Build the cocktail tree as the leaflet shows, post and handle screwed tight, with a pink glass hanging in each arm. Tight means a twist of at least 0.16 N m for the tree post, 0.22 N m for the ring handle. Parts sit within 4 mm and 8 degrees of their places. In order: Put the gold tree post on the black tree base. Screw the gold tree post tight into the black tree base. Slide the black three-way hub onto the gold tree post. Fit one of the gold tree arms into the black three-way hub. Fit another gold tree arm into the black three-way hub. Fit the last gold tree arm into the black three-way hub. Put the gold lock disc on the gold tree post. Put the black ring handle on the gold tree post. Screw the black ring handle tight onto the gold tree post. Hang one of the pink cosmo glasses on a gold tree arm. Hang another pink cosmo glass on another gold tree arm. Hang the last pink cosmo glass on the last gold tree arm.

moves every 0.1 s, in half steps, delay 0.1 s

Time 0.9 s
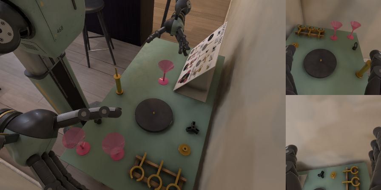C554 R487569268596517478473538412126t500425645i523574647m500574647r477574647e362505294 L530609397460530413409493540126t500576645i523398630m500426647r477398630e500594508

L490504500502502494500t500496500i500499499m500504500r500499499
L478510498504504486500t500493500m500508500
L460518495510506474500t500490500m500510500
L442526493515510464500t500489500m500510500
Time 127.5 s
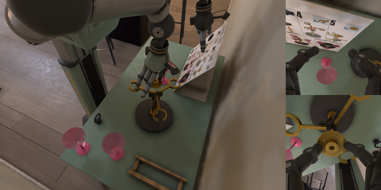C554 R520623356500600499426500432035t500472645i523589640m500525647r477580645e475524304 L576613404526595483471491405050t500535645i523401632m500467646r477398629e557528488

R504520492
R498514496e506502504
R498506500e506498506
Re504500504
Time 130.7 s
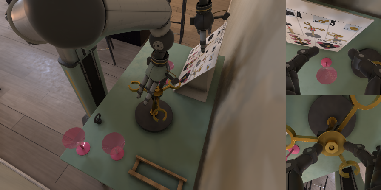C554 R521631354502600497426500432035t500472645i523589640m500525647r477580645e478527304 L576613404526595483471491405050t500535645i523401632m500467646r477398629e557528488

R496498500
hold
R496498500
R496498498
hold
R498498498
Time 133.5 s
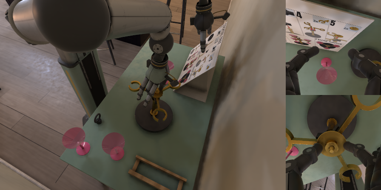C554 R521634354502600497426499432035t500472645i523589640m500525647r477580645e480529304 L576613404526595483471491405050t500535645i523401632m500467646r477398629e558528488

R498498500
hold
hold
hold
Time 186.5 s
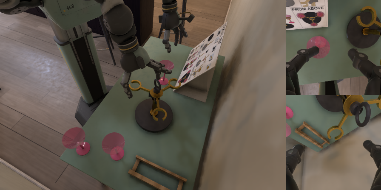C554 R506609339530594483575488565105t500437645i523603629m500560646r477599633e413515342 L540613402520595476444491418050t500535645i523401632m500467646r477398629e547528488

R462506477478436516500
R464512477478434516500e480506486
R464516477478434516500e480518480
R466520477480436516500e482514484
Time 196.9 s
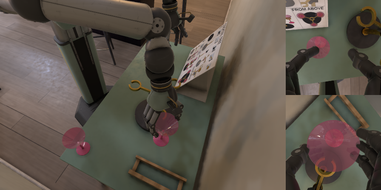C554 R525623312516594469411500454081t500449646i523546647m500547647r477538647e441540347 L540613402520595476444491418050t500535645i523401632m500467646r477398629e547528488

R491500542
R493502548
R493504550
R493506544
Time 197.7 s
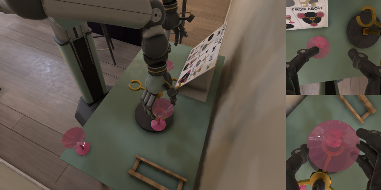C554 R523626328516594469411500454081t500449646i523546647m500547647r477538647e441540346 L540613402520595476444491418050t500535645i523401632m500467646r477398629e547528488

R496520504
R496514500
R496510500
hold
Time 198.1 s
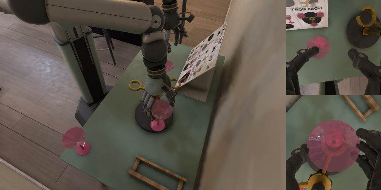C554 R523630329516594469411500454081t500449646i523546647m500547647r477538647e441542346 L540613402520595476444491418050t500535645i523401632m500467646r477398629e547528488

hold
hold
R496500500t500505500i500496500m500495500
Rt500501500i500500501m500500501
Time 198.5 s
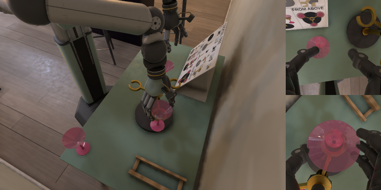C554 R523631329516594469411500454080t500449646i523546647m500547647r477538647e441542346 L540613402520595476444491418050t500535645i523401632m500467646r477398629e547528488

Rt500499500i500501500m500501500r500501500
Ri500501500m500501500
Rt500499500i500501500m500501500r500502500
Rt500499500i500501500r500503500
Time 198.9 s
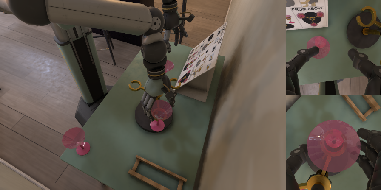C554 R523631329516594469411500454084t500447645i523549647m500549647r477539647e441542346 L540613402520595476444491418050t500535645i523401632m500467646r477398629e547528488

Rt500495500i500505500m500505500r500506500
Rt500491500i500508500m500508500r500512500
Rt500490500i500511500m500510500r500518500
Rt500494500i500507500r500515500
Rt500498499i500504499m500503499
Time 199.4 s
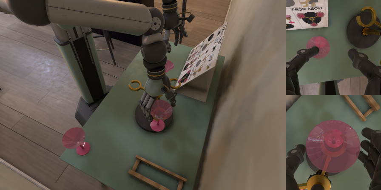C554 R523631329516594469411500454102t500439646i523558647m500558647r477555647e441542346 L540613402520595476444491418050t500535645i523401632m500467646r477398629e547528488

Rt500501499i500501499
hold
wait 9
R496492504t500497500i500502500m500502500r500503499
R494478508
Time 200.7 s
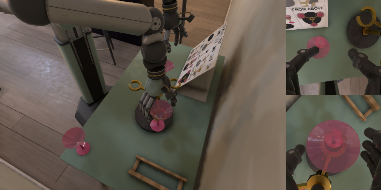C554 R523631329516594469411500454101t500440645i523559647m500559646r477558647e441542346 L540613402520595476444491418050t500535645i523401632m500467646r477398629e547528488

R482464508t500498500r500502500
R464458503502500498500r500501500e468458489
R438460495504500494500e440448473
R414470486508498492500
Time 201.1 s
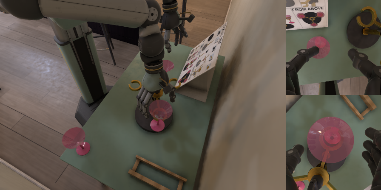C554 R519623330517594470411501454105t500438645i523561647m500560646r477561646e433534343 L540613403519595476444491418050t500535645i523401632m500467646r477398629e547528488

R398484480510498492500
R396496478508498494500
R398502480
R400508482502500502500
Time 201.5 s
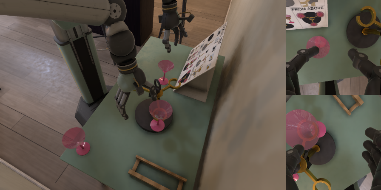C554 R500621327522594475412508453105t500438645i523561647m500560646r477561646e415532333 L540613402520595476444491418050t500535645i523401632m500467646r477398629e547528488

R400514484500500506500
R402518484498502508500
R404524484496502510500e444504489
R404528482496502510500
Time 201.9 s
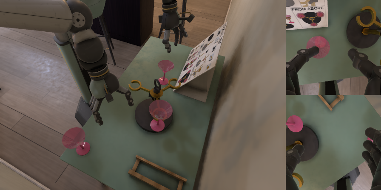C554 R476624322519595474411505454105t500438645i523561647m500560646r477561646e393533327 L540613402520595476444491418050t500535645i523401632m500467646r477398629e547528488

R404532482498502508500
R408534484
R406538484500500502500
R408542484
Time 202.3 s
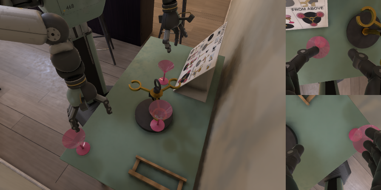C554 R456632318514595472411500454105t500438645i523561647m500560646r477561646e376539324 L540613402520595476444491418050t500535645i523401632m500467646r477398629e547528487

R416540487
R430534491
R450522495
R466514499
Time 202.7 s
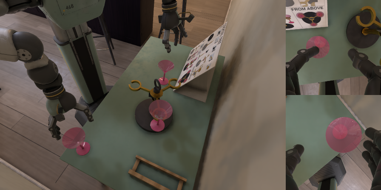C554 R439640315514595472411500454105t500438645i523561647m500560646r477561646e360546325 L540613402520595476444491418050t500535645i523401632m500467646r477398629e547528487

R480508502
R490502502
hold
hold
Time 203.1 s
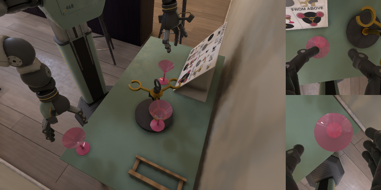C554 R436642314514595472411500454105t500438645i523561647m500560646r477561646e357548326 L540613402520595476444491418050t500535645i523401632m500467646r477398629e547528487

hold
R502518494
R506538486e510522492
R506546484500498500500e514536490
R506544484t500503500i500498500m500497500r500498500
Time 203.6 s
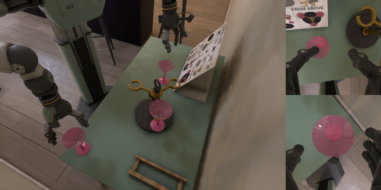C554 R437649312514595473411500454105t500438645i523561647m500560646r477561646e359552325 L540613402520595476444491418050t500535645i523401632m500467646r477398629e547528487

R504534490t500506500i500495500m500494500r500494500
R502524496t500509500i500491500m500491500r500491500
R502512498t500511500i500489500m500489500r500489500
Ri500489500m500488500r500489500
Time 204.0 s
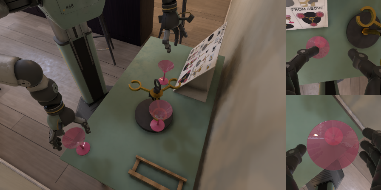C554 R438655310514595473411500454090t500445645i523553647m500552646r477553646e361555324 L540613402520595476444491418050t500535645i523401632m500467646r477398629e547527487

Rt500507500i500489500m500488500r500488500
Rt500499500i500499500m500499500r500499500
Rt500498501i500501500m500499500r500501500
Rt500503501i500501500m500497500r500501500
Rt500508501i500497500m500496500r500498500
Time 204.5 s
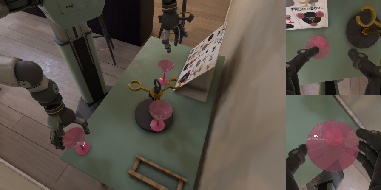C554 R438655310514595473411500454085t500446645i523547647m500548646r477546646e360555324 L540613402520595476444491418050t500535645i523401632m500467646r477398629e547527487

hold
Rt500512500i500492500m500490500r500492500
Rm500489500
Ri500492500
Rm500489500r500497500
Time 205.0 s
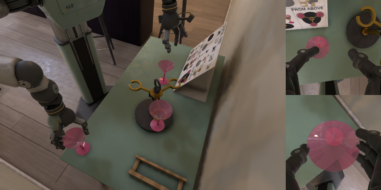C554 R438655310514595473411500454081t500449645i523545647m500547646r477540646e360555324 L540613402520595476444491418050t500535645i523401632m500467646r477398629e547527487

hold
hold
R502488504
R506478510
R520470522500496500500
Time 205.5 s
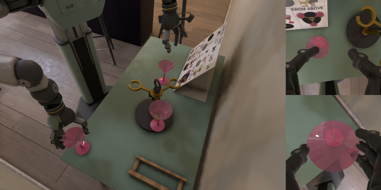C554 R438653310514595473411500454081t500449645i523545647m500547646r477538646e361554324 L540613402520595477444491418050t500535645i523401632m500467646r477398629e547527487

R533466537502488502500
R545460549502480502500
R553456559502474502500
R555456563502472502500e554468497
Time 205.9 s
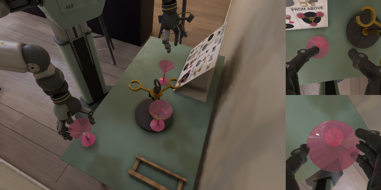C554 R446646318516595475417500444081t500449645i523545647m500547646r477538647e366551323 L540613402520595477444491418050t500535645i523401632m500467646r477398629e547527487

R557456565502470500500e554468499
R555458565502470500500e552468501
R557458565500468500500e558468503
R555460565500468500500e556472505
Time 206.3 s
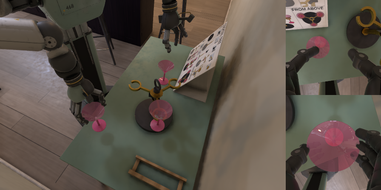C554 R460636334521596481434500425081t500449645i523545647m500547646r477538647e380542323 L540613402520595477444491418050t500535645i523401632m500467646r477398629e547528487

R557458565500470500500e556472507
R557458563500470498500e556472511
R555460561500470498500e554472513
R547464555500470498500
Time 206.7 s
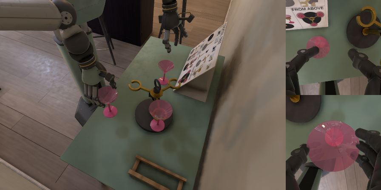C554 R471629346525596485450500413081t500449645i523545647m500547646r477538647e390538325 L540613402520595477444491418050t500535645i523401632m500467646r477398629e547528487

R539468547500470498500
R525476532500478498500
R516484520500486498500
R506492510500492498500
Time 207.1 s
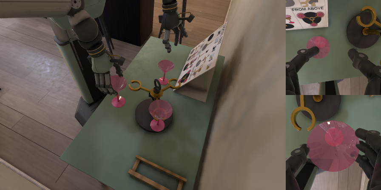C554 R479623355529595490468500405081t500449645i523545647m500547646r477538647e398533327 L540613402520595476444491418050t500535645i523401632m500467646r477398629e547528487

R500496504
hold
hold
R506498514
R512498526
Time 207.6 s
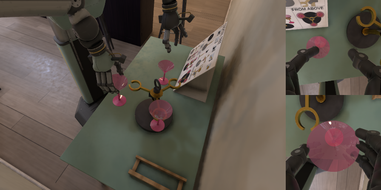C554 R480622356529595491470500405081t500449645i523545647m500547646r477538647e398533327 L540613402520595476444491418050t500535645i523401632m500467646r477398629e547528487

R517498536500500498500
R521498540
R523498544
R525498542500500498500
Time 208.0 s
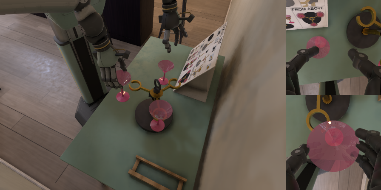C554 R484622364530595491470500405081t500449645i523545647m500547646r477538647e407532330 L540613402520595476444491418050t500535645i523401632m500467646r477398629e547528487

R532500527
R538502511e538498515
R538504497
R536508487
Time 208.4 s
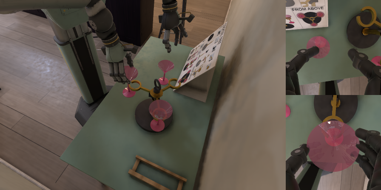C554 R491623369530595491470501405081t500449645i523545647m500547646r477538647e414531332 L540613402520595476444491418050t500535645i523401632m500467646r477398629e547528487

R524514486
R514518490
R506520496
R500520500
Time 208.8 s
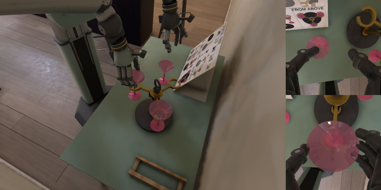C554 R497627366530595491470501405081t500449645i523545647m500547646r477538647e418535333 L540613402520595476444491418050t500535645i523401632m500467646r477398629e547528487

R498516500
R498510500
R498504500
hold
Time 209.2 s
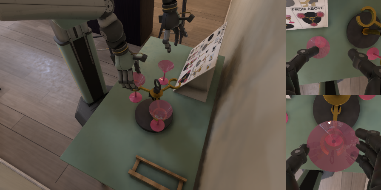C554 R498630366531595491470501405081t500449645i523545647m500547646r477538646e419536333 L540613402520595476444491418050t500535645i523401632m500467646r477398629e547528487

hold
hold
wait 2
R496498500
hold
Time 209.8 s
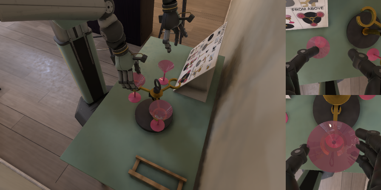C554 R498630366531595491470501405080t500449645i523545647m500546646r477538646e419536333 L540613402520595476444491418050t500535645i523401632m500467646r477398629e547528487

hold
hold
Lt500502501i500497498m500498501r500501501
Lt500512504i500504503m500488503r500508507
Lt500523504i500511508m500473503r500518513
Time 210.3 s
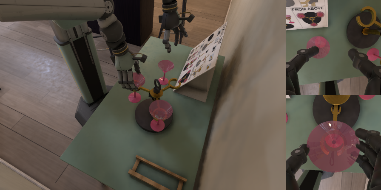C554 R497630366531595491470501405080t500449645i523545647m500546646r477538646e419536333 L540613402520595476444491418052t500536645i523400632m500466647r477398629e547528487

Lt500533501i500520512m500469500r500525515
Lt500530498i500521511m500471497r500522512
Lt500520497i500516508m500482497
Lt500512497m500490498
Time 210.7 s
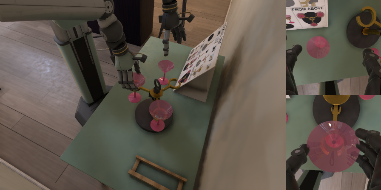C554 R497630366531595491470501405080t500449645i523545647m500546646r477538646e419536333 L540613402520595476444491418122t500570647i523422645m500430648r477424646e547528487

Lt500506498m500496499
hold
Rt500505500i500497500m500495500
Rt500499500i500500501m500500501
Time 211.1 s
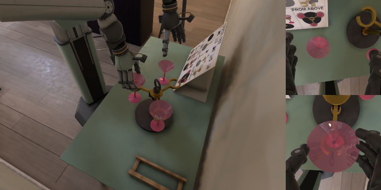C554 R497630366531595491470501405080t500448645i523545647m500547646r477538646e419536333 L540613402520595476444491418126t500575645i523426647m500426647r477426646e547528487

Ri500501500m500501500r500501500
Ri500501500
Rt500499500m500501500r500502500
Ri500501500m500501500r500502500
Rt500495500i500505500m500505500r500506500
Rt500492500i500509500m500508500r500512500
